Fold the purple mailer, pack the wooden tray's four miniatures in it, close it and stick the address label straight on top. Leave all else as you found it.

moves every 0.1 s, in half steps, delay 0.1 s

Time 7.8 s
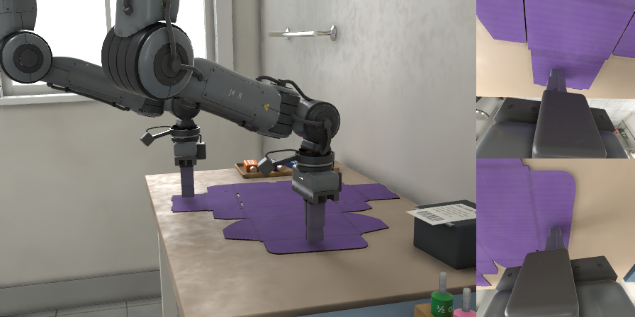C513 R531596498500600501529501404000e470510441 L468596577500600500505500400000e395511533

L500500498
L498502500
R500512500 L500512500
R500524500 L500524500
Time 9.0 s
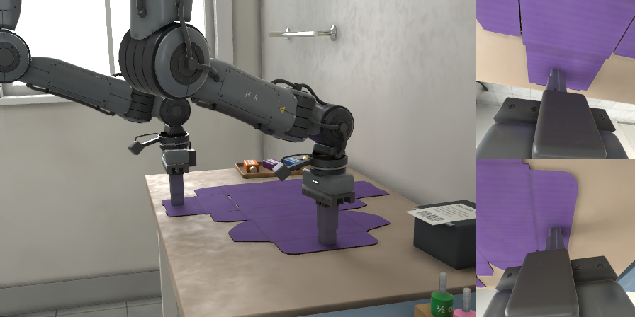C513 R539598499500600500547500412000e475511443 L463598565501600501525501403000e388510527

R560512503500468500500 L491514404498470502500
R558512507500468500500 L495514407496470502500
R555512510500470498500 L501514407496468500500
R551512514500470498500 L503514408498468500500
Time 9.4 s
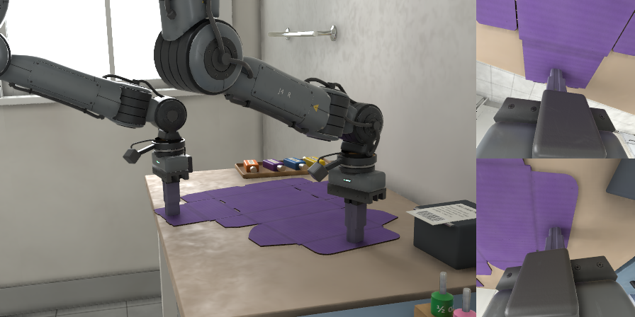C513 R552598502500600500567500425000e486510447 L462598547500600501547501412000e382509521

R546512517500470500500 L505514408498470500500
R546512521500470500500 L508514410498470500500
R540512523500470500500 L512514411498470500500
R535512524500470500500 L514514413498470500500
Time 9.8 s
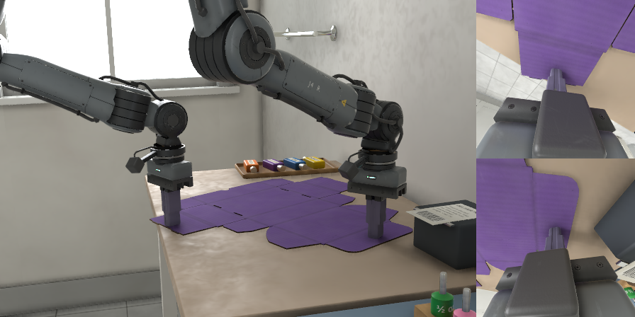C513 R562598507500600500582500442000e497508452 L464598530500600501566500425000e382509517

R531512528500470500500 L516514415498472502500
R527512527500470500500 L517514419498472502500
R516512516500480500500 L512514445498482500500
R504510504 L503512472
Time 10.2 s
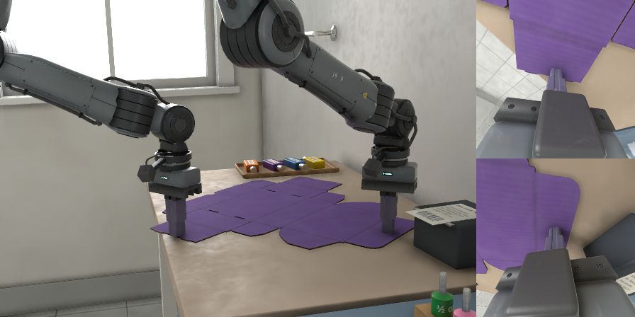C513 R569598513500600500592500461000e508503458 L468598516500600500580500440000e386509513

R496496498 L496496485
R496478498 L496480485
R498476498 L498478496
hold
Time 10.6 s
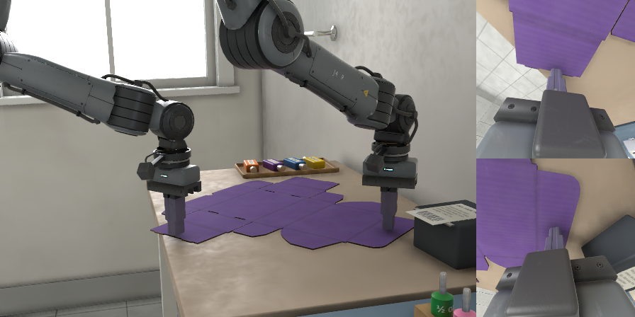C513 R569595513500600500593500462000e508504458 L467595513500600500580500441000e386509513

hold
hold
R456498497500536500500 L518498548500520500500
R410494494500572500500 L535496601500540500500
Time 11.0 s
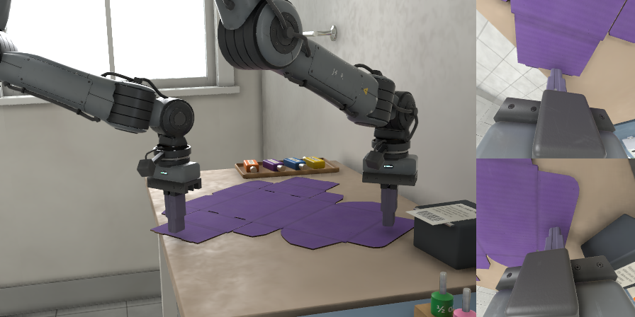C513 R568594513500600500591500459000e507504457 L468595514500600499579500439000e386509513

R386496493500586500500 L536496623500546500500
R390492491500586500500 L537496617500546500500
R393492487500586500500 L543494614500546498500
R394496492500584500500 L541496616500546498500
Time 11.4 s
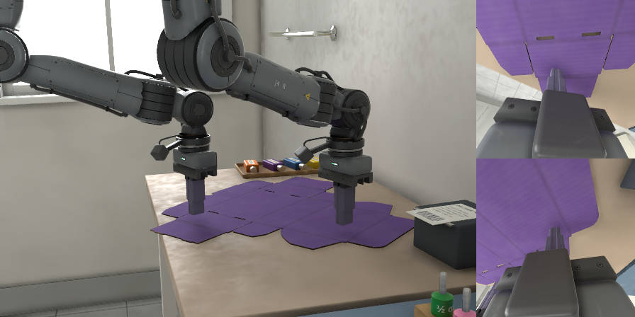C513 R544592511500600500548500412000e486510451 L477594540500600500553500415000e392511520

R406514493500574500500 L537496617500546500500
R428528494498558500500 L539496617502546500500
R460520495498532502500 L543494616502546500500
R488506499 L541494616500546500500
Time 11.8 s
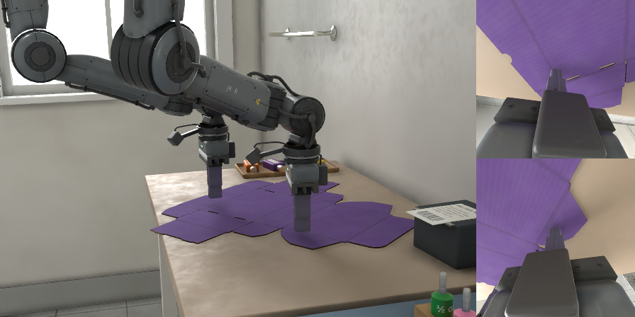C513 R526596509500600500499500400000e471510448 L486593566500600500520500402000e404511530

R502500500 L541496616500546498500
R502500500500500500500 L539498613500546498500
R500502500 L531514598500540500500
R500504500 L525530577500530500500
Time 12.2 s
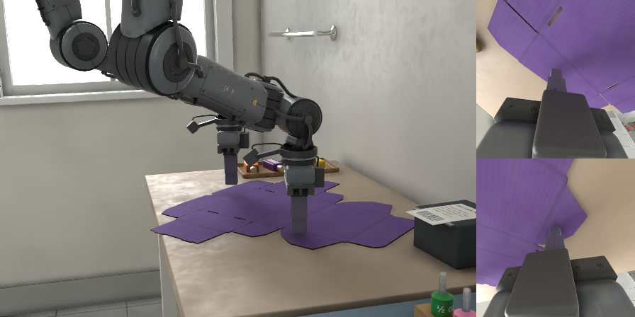C513 R525596509500600500497500400000e470510449 L495592592500600500485500401000e419507547

R500514500 L513536540500516500500
R498524500e504500502 L503530510
R498518498e504502496 L496520498
R500512496500498500500 L493514493
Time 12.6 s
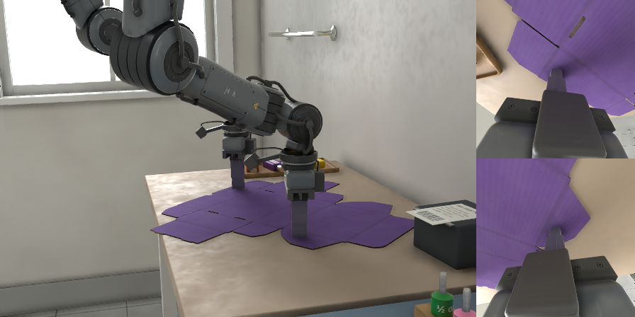C513 R526598510500600500497500400000e471510449 L497598600500600500474500403000e430500558

R511512489500488500500 L475514477500488500500
R522512480500476500500 L451514456500476500500
R527512475500472500500 L435514438500472502500
R525512475498472500500 L433514432498472502500
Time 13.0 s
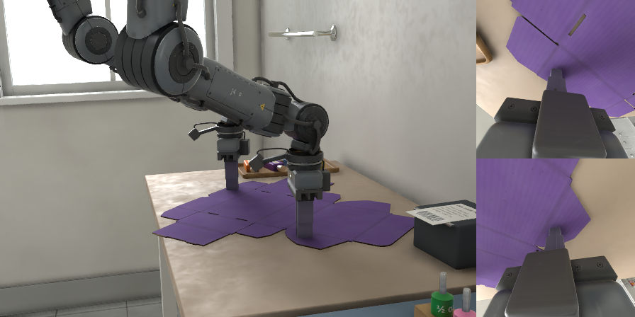C513 R529598509500600501509501400000e472510448 L492598595501600501485501401000e424504553

R533512476498472498500 L440514431498472502500
R543512479500472500500 L450514428498470502500
R548512482500472500500 L456514424498470502500
R550512486498470498500 L463514423498470502500
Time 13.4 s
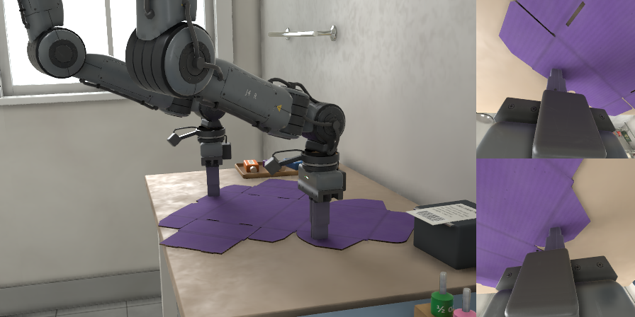C513 R536598506499600501530501405000e476511446 L482598583501600501506501400000e410510541

R548512487498470498500 L465514421498468502500
R547512491500470500500 L467514420498468502500
R545512495500470500500 L471514418498470502500
R543512497500470498500 L472514416498470502500
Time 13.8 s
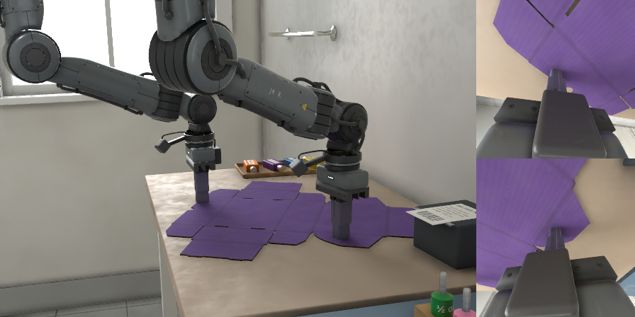C513 R546598506499600501550501414000e484510447 L476598569501600501528501404000e401511531

R540512499500470498500 L474514414498470502500
R540512503500470500500 L476514413498470502500
R538512506500470500500 L480514411498468500500
R493500493500510498500 L500500502500498500505
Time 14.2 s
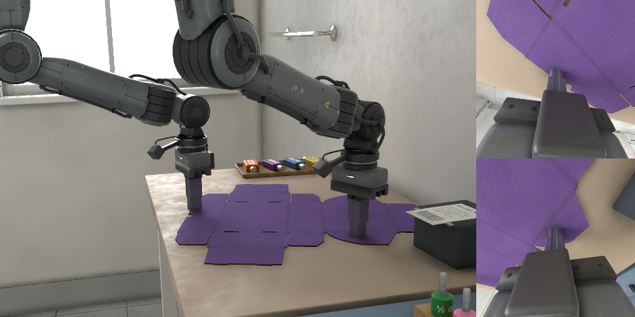C513 R553598508498600500569501427000e492509450 L473598557500600501542501409000e395511524

hold
L494502499
L500500500500500500500
hold
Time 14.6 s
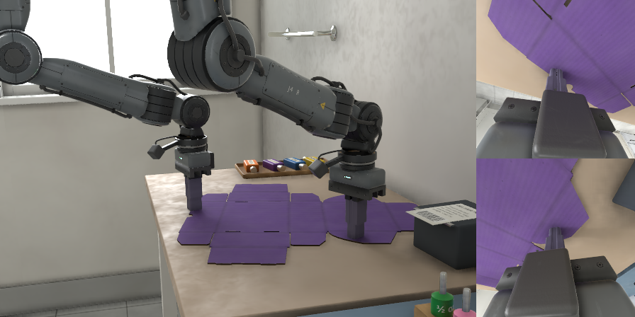C513 R552598507500600500563501422000e490510449 L473598558500600501542501409000e395511524

R483498494500502500500 L511498511500502500500
R438494481500506500500 L537492543500508500500
R401490470500510500500 L558486569500512500500
R389488467500512500500 L565482578500514500500
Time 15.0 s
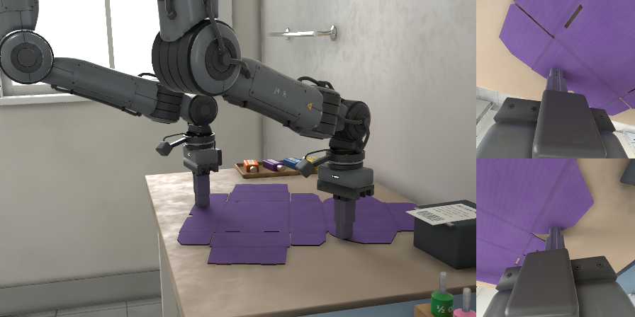C513 R543597504500600500561500420000e485511445 L479597564500600501538501408000e399511527

R389488465500512500500 L568484576498514500500
R392488463500512500500 L570484577498514500500
R391488465500514500500 L564490574500514500500
R389488467498514500500 L553510561500510500500
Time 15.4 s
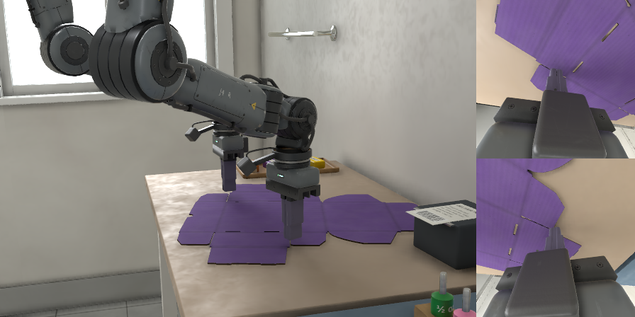C513 R518594496500600501553500415000e468510430 L494593581500600500528500404000e417509539

R395496468498512502500 L538522541500506500500
R413516470500508502500 L518514518
R438530479500506500500 L502510504
R467532490500504500500 L496518500
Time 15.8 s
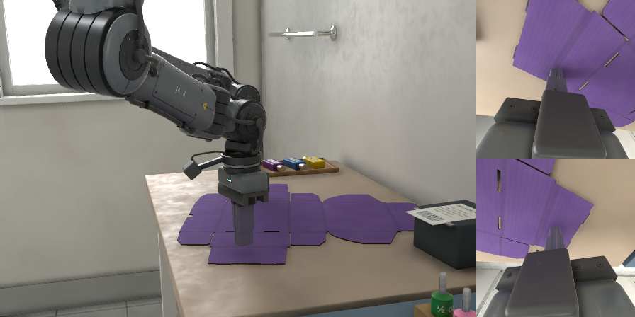C513 R497595490500600500546500411000e460507417 L501596589500600500524500403000e429504548

R494526499 L500520502
L502512502
R496508498500498500500 L490512497
R483508492500496500500 L469512492500498500500
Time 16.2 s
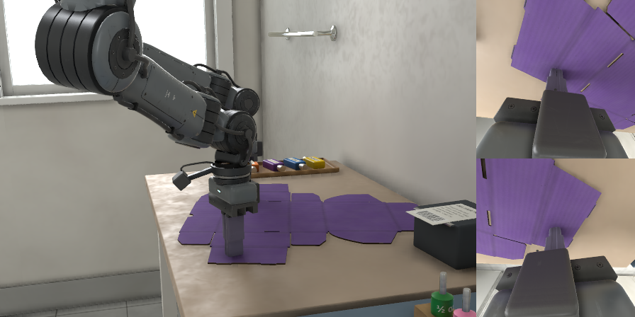C513 R495598489500600500544500410000e457506417 L501598589500600500524500403000e430503549

R484508480500490500500 L448512480500492500500
R508508463500482502500 L440512463500482502500
R542510449498474502500 L446512447498474502500
R565510445498472500500 L455512436498472502500
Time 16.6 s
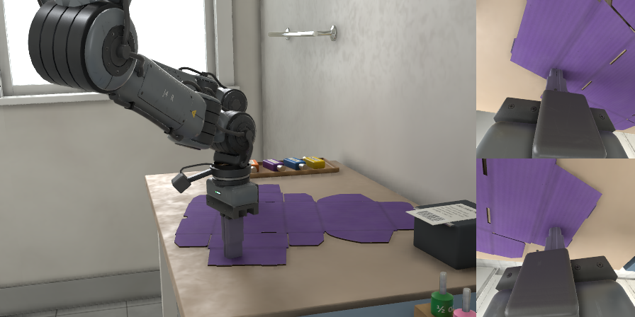C513 R496598486499600501553501415000e456505414 L492598585501600501533500406000e422507543

R566510449498472500500 L461512435500472502500
R566510451498472500500 L461512435498472502500
R568510454498472498500 L462512431498472502500
R568510456498472498500 L462512427498472502500
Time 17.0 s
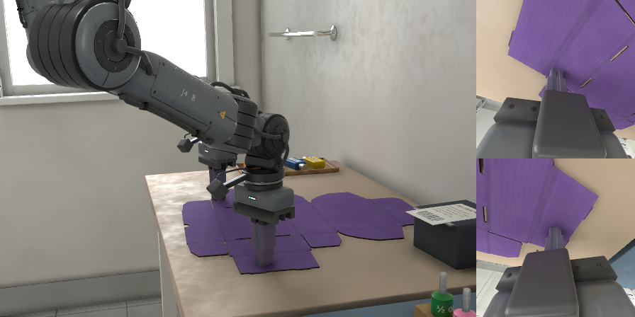C513 R509598477499600501570501429000e457505412 L485598574501600501552500415000e412510533

R565510459500472500500 L464512425498472502500
R564510465500474500500 L466512426498472502500
R564510467498474498500 L467512424498472500500
R564510467498472498500 L467512418498472502500
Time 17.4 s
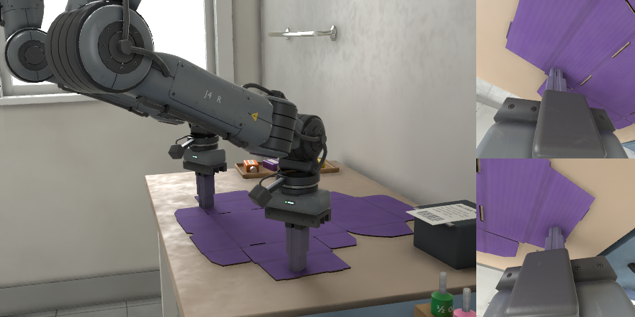C513 R523598471499600500583501444000e460506414 L479598560501600501569500427000e403511524

R560510469500472500500 L468512416498472502500
R560510473500472500500 L473512418498474500500
R551510478498478498500 L476512427498478502500
R530510483498488498500 L483512452498488502500
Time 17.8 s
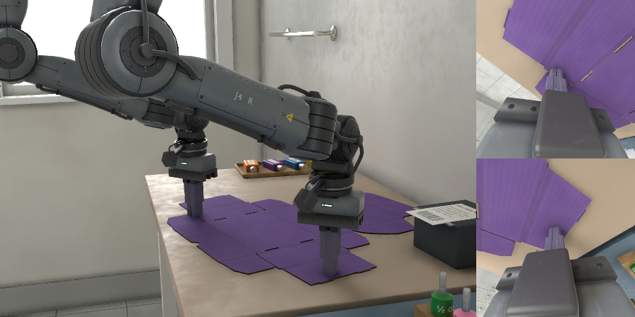C513 R535598466499600500593501463000e467508417 L474598545501600501582500443000e396510516

R509502489 L489506477
R503488492 L491490489
R503476494 L495478491
R502482500 L500482500
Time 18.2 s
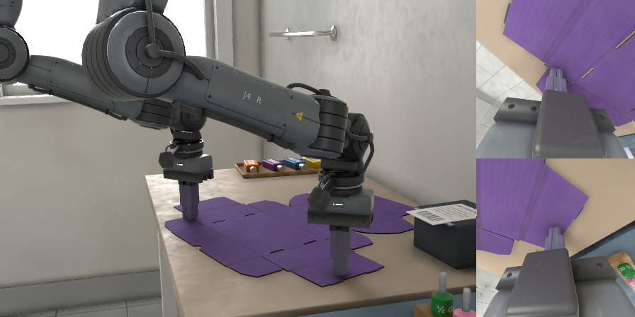C513 R537596464500600500594500465000e469509417 L472596540500600500584500445000e394510514

R500494502
hold
hold
R488454503504476502540 L524488481520514482540
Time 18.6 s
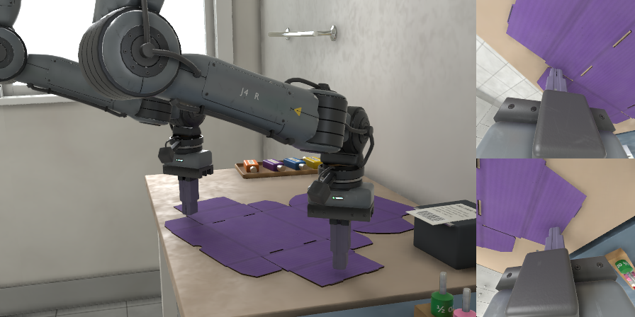C513 R537595464500600500594500465000e468509417 L472595541500600500584500445000e393510515

R477408505505452505540 L547474461539526462540e446494510
R479404510504448504540 L548468449544532455540e448494510
R495424526502456504540 L552466450544532455540
R526460555502474502540 L556462452544532455540
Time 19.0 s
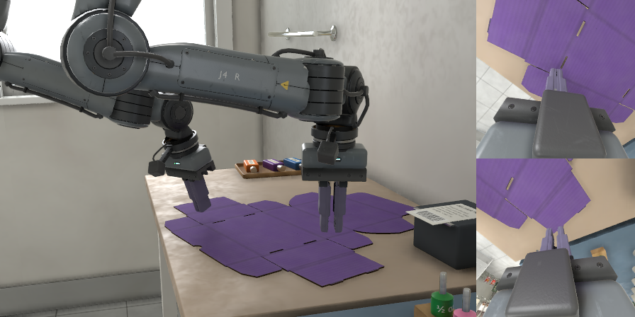C513 R533577466497600502600503496018e459508425 L481589532529593523571496429006e384509517

R549496578500490500540 L552466450541532457540
R562512588498498500540 L539494456534524466540
R564516592500500500540 L528522471523516476540
R563518596 L516520488512510487540
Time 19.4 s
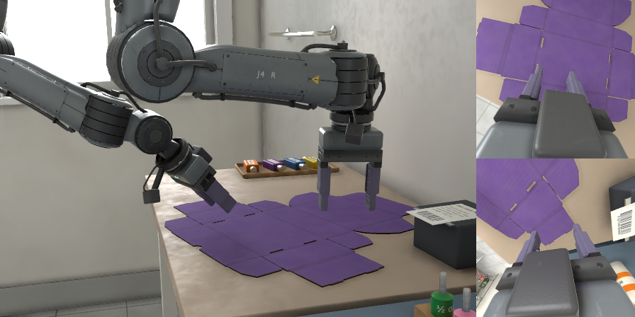C513 R544576484496600502600504504075e471511435 L491586522559572537554500416057e382509517

R563518596 L504506498503504494530
R564518594
R564518594
R564518592
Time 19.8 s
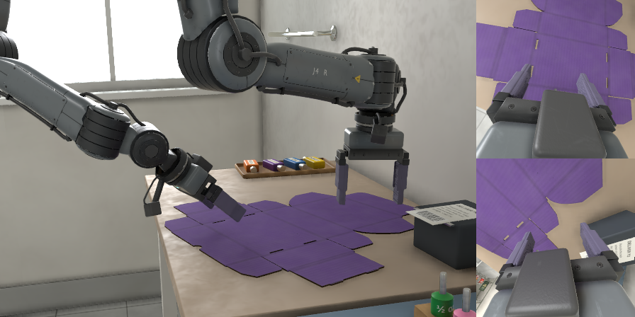C513 R559581505496600502600504504094e494510444 L492587521563568538551500414094e384509518

R560522592
R549540576
R534552554
R517536524
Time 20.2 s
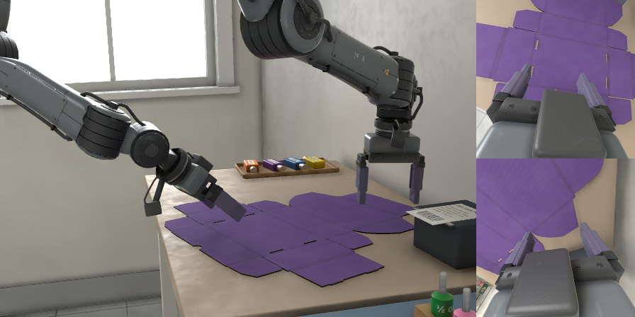C513 R571588523496600502600504504094e515500459 L492587522563568538551500414094e383509518

Re502492514
R496504500
hold
L500502500
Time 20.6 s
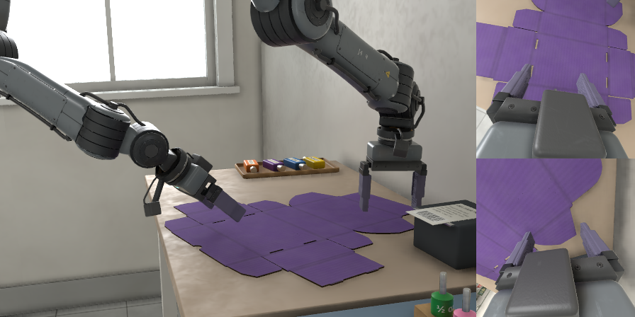C513 R572591524496600502600504504094e519496465 L492587521563568537551500414094e384509518

R502508500e500510500 L502510500e502510500
R500522500e500522500 L500520500e502522502
R498524500e500526500 L500522500e500526502
R498514500e500518500 L500514500e500518500
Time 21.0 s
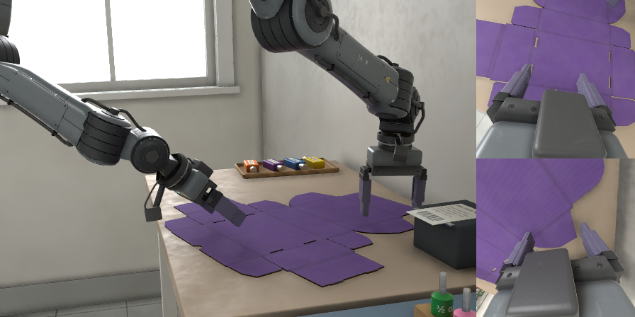C513 R572594524496600503600504504094e519498465 L492591521563568537551500414094e384511518

L500506500
hold
hold
R500502500
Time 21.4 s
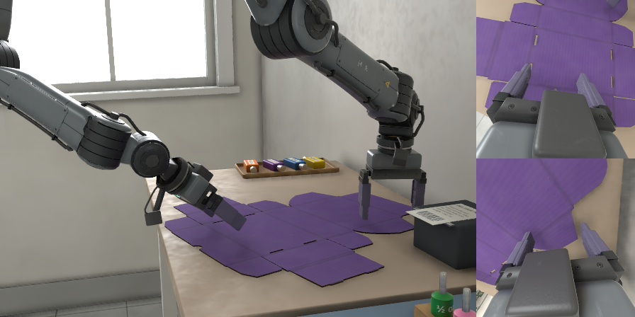C513 R572595524496600503600504504094e519500465 L492592521563568537551500414094e384514518

hold
R500506500 L500506500
R498516500 L500516500500498502500
R496520500500502500500 L500526500
